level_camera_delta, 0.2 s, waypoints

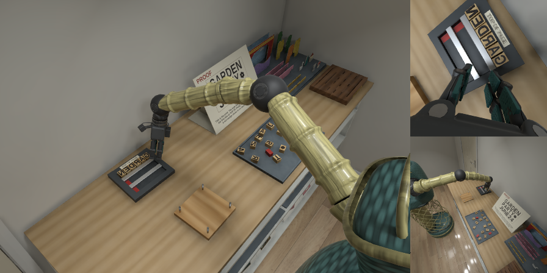R -206 1063 962, -15 96 -24, 2 25 97, 38. Base. Camera 1149, 0 71 71, 100 -1 0

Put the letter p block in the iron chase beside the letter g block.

R562503534499535483500 B500500500
